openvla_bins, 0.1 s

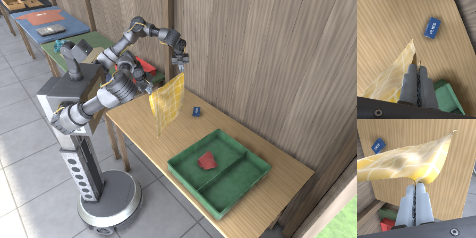R -172 -166 1385, 24 46 85, -54 79 -27, 2. L 23 -334 1583, 11 63 77, 99 -5 -10, 2. Base. Camera 1252, 1 -75 -66

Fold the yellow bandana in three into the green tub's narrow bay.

128 128 128 128 128 128 0 128 128 128 128 128 128 2 120 128 115
